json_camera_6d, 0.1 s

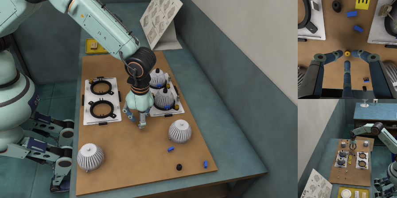R -36 78 774, -5 73 69, 97 21 -14, 27, tips 0 -22 147, 19 10 147, -18 10 147. Base. Camera 637, 4 -73 -69
{"arm": {"position": [-0.036, 0.078, 0.774], "rotation": [0.245, -0.657, 0.713, 0.968, 0.205, -0.144], "gripper": 0.027, "thumb": [0.000, -0.022, 0.147], "index": [0.019, 0.010, 0.147], "middle": [-0.018, 0.010, 0.147]}, "base": [0.000, 0.000, 0.000]}

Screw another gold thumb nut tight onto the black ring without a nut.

{"arm": {"position": [-0.036, 0.078, 0.775], "rotation": [0.245, -0.657, 0.713, 0.968, 0.204, -0.145], "gripper": 0.027, "thumb": [0.000, -0.021, 0.147], "index": [0.018, 0.010, 0.147], "middle": [-0.018, 0.010, 0.147]}, "base": [0.000, 0.000, 0.000]}
